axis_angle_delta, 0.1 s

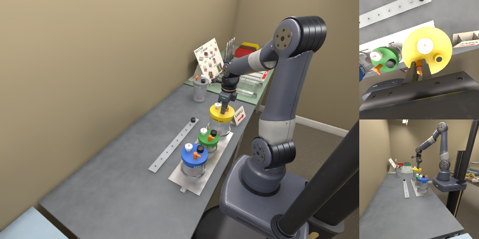R 317 -230 1064, 1 -1 -100, 1 -100 1, 15. Base. Camera 114 561 1636, 39 -67 -63, -86 -52 2

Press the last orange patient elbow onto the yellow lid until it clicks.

position: 0.0 0.0 0.0; gripper: 0.0
base: 0.0 0.0 0.0
